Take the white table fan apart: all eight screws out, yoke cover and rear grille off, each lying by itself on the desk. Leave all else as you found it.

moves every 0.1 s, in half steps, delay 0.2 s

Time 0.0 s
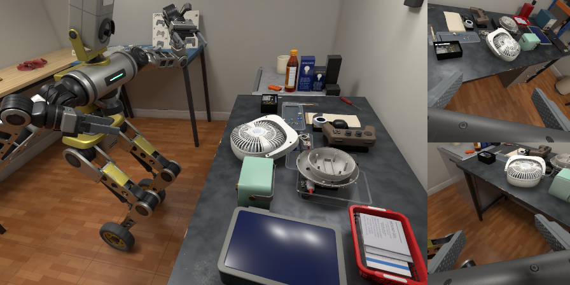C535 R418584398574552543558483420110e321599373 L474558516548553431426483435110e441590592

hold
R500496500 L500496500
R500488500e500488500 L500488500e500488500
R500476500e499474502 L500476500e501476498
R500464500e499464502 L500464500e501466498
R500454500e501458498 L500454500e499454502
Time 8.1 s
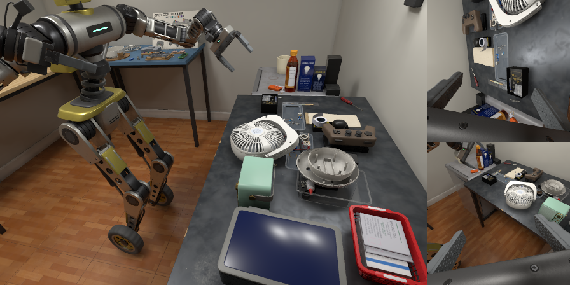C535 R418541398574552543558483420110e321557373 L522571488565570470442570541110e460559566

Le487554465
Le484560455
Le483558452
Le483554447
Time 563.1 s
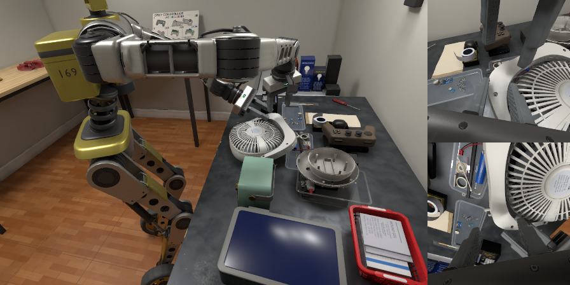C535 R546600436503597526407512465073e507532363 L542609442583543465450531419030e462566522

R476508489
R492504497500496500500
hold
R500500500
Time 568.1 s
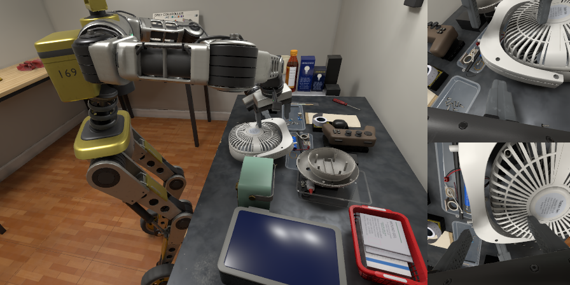C535 R542609429513596524403517482088e504534355 L544621450533557425411544494000e472548518

L506508482
L503496490501500496500
L501488496500498493500
L500486497500500490500
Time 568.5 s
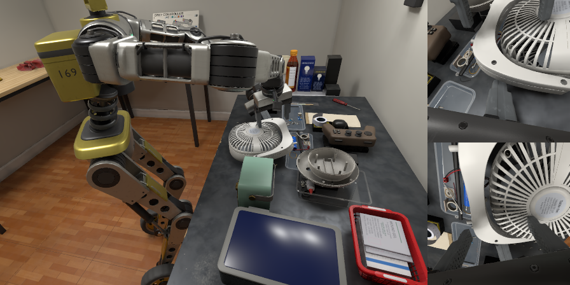C535 R542609429512597523403516482088e505534355 L545624446532557425411545495000e473552512

L500482497498500489500
L498482496497500488500
L498484496497500488500
L498486496497502490500
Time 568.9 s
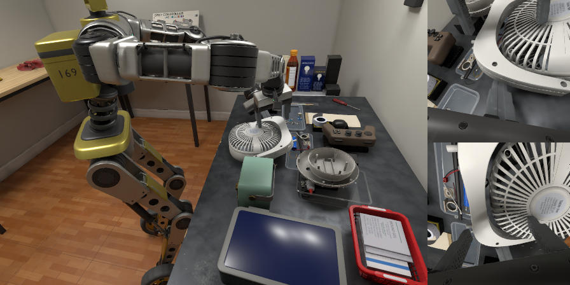C535 R542609429511597523403516482088e505534355 L545621446537555425414551495000e472551515

L498490496499502494500
L498494496
hold
hold
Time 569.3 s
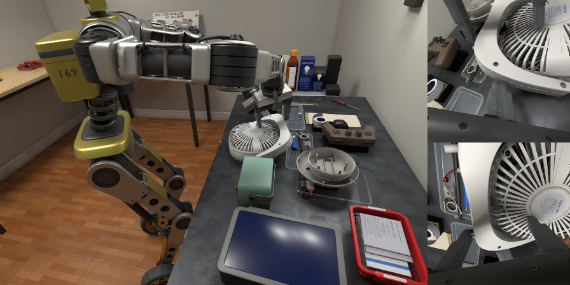C535 R542609429511597523403516482088e505534355 L545619446540552425418557495000e471552518

L498496499
L496496509
L493492522496498502511
L486478525492486504500
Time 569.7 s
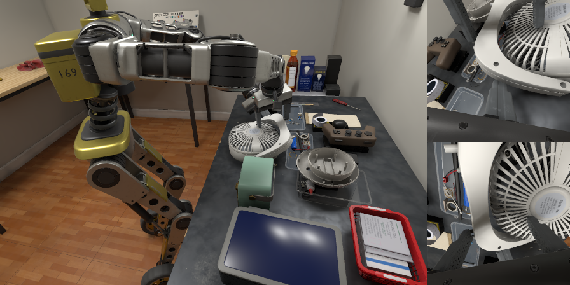C535 R542609429511597523403516482088e505534355 L545619446541552425418557495000e471551518

L479466514487474508516
L478458503482464511500
L479458494479458511512
L485464486479456511500
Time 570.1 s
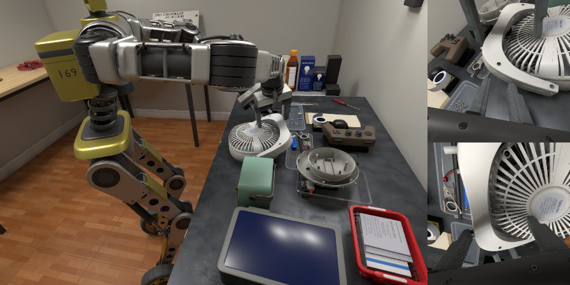C535 R542609429511597523403516482088e505534355 L541613450548549427417553480027e467549526

L493472480479456511505e473546512
L501482473480460513500e481556495
L505494474484468511500
L506498482491482506500
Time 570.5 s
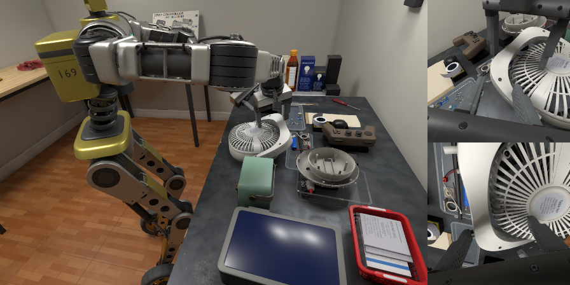C535 R542609429511597523403516482088e505534355 L538606447564543437424542451044e461554533

hold
hold
L500502500500500500500
hold
hold
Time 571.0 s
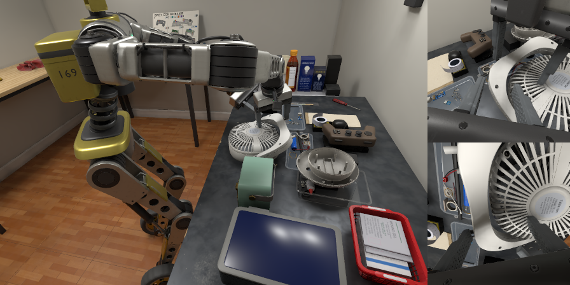C535 R542609429511597523403516482088e505534355 L539605444571542444431534437044e459561530

hold
hold
L503504500
L504504498
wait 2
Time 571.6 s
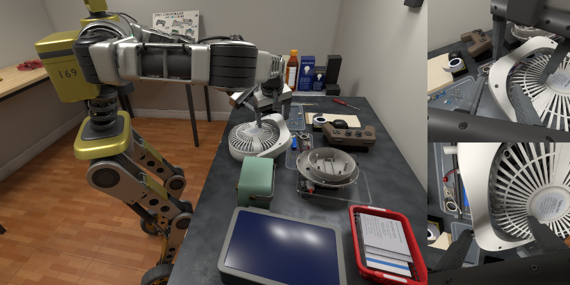C535 R542609429511597523403516482088e505534355 L539605444572542444431534436044e459561530

hold
L508508496496490499497
L516516492490480500500
L517518490490482500500
L517512490496490499500
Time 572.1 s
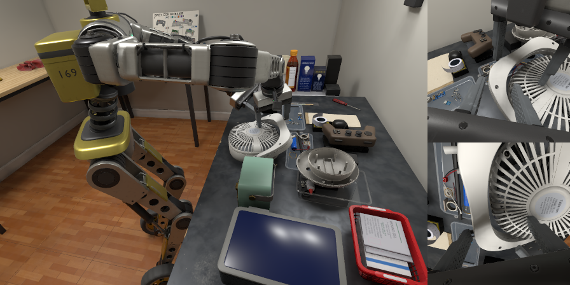C535 R542609429511597523403516482088e505534355 L539606443573541446432533434041e459564529

L516510492
L514508491500498500500
L511506496
hold
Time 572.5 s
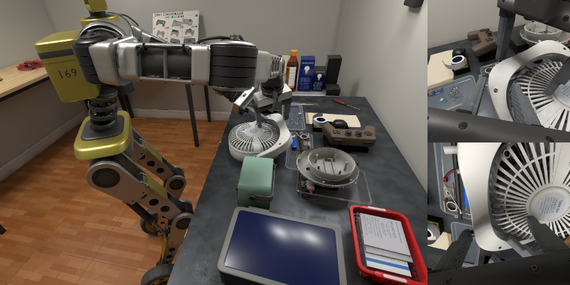C535 R542609429511597523403516482088e505534355 L542609441578539451438530427041e458571524

hold
L502502501500500500495
hold
hold
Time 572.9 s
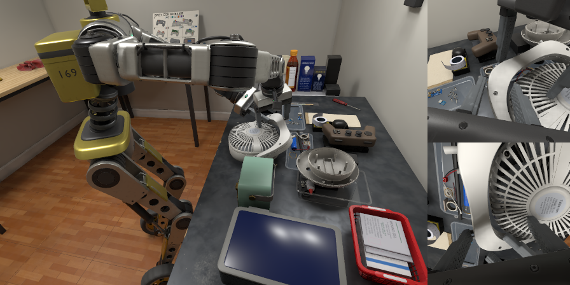C535 R542609429511597523403516482088e505534355 L544609440578539451439530427041e458571523

hold
L502502501500500500494
hold
hold
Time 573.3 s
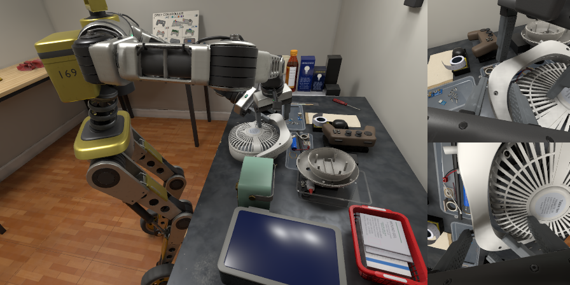C535 R542609429511597523403516482088e505534355 L544609440578539451439531427036e458571523

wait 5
L502500501500500500493
hold
hold
hold
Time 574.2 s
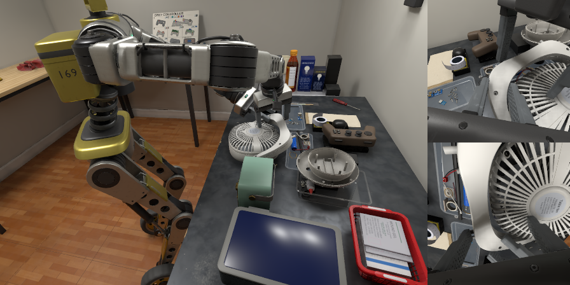C535 R542609429511597523403516482088e505534355 L544609440578539451439531427031e458571523

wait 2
R501522498 L502500501499500502490
R501524498
R501528498 L500494503
R501530498 L499486502
R501534498 L497478500
R501536496 L498470499498502499500
L497482500
L500488500
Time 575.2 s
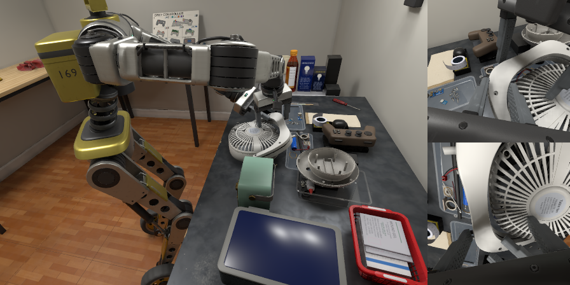C535 R542609430511597523403515482088e505534355 L543607440578539451439530427031e459569524

L500494500
hold
hold
hold
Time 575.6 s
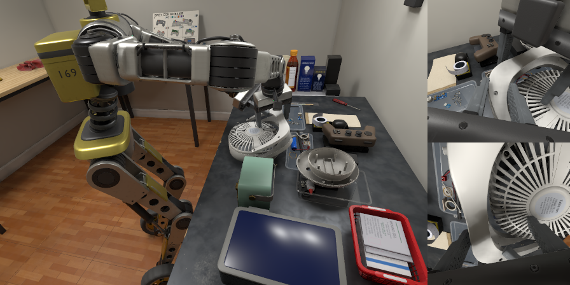C535 R542609430511597523403515482088e505534356 L543603441578539451439530427031e459567525

hold
L504502498
hold
L504502498
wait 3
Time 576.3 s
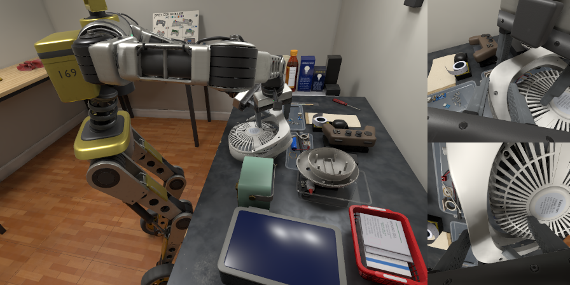C535 R542609430511597523403515482088e505534356 L543603440578539451439530427031e460567525

R501510496
R500480493499500494496
R500442487502498494500e491464476 Le500498500
R496410482502492497477 L499494502500498500500
R495400476500478500500 L493472502499492502500
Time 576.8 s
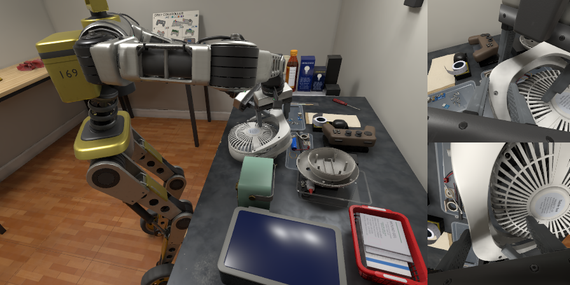C535 R542606429511597523403515482084e505534355 L543604440578539451439530427031e460567525

R497402475502464504477 L489450504496486505500
R496408479502454507500 L481444515494476508500
R495422486502448507487 L475456526492466511500
R494454505501446508500 L473476542490458513500e484522501
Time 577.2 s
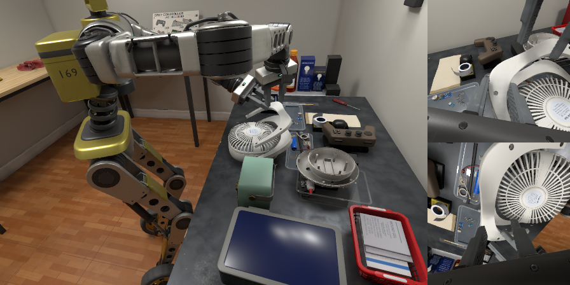C535 R541585424505596526408515464038e501525348 L541596441581540456444528422030e460565526

R490490520501444508492 L473494552489452514500e481530498
R488522536501444508500 L471506558489450514500
R487542543501444508494 L469508557489450514500
R488552549502444507500 L466512557489450514500
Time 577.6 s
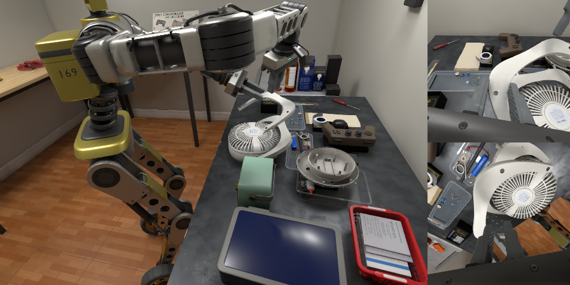C535 R539577425489596526429511430017e503523351 L535592451586546480470517406030e458568527

R487554550504444508496 L466516557489450514500
R487552548503444510500 L466522557489450514500
R488552546502446507495 L465528556488450516500
R489548544501450506500 L464532558488450516500
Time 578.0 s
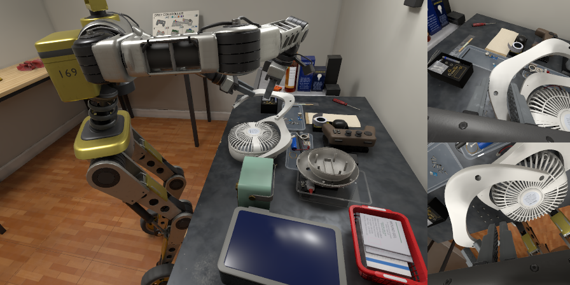C535 R536588436473594520463508408005e508529365 L528594463583555508504507400030e455573525

R491540536501458506500 L462538557489452514500
R494524521500474503500 L462544557489452514500
L464550551490456513500
L475558533494468511500
